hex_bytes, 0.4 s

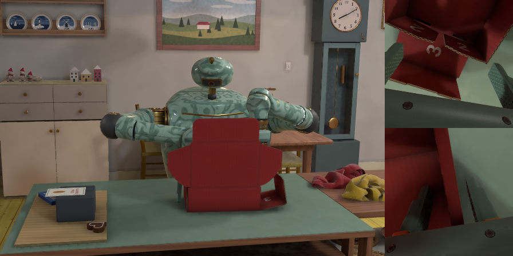R -13 520 1546, -7 90 -42, -99 -12 -11, 44. L 212 410 1597, -3 100 1, -26 -2 97, 110. Base. Camera 545, 0 18 98, 100 -1 0

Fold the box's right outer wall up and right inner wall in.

8018057FC8008008009A77BE7B87E679D84D4A3000800800800
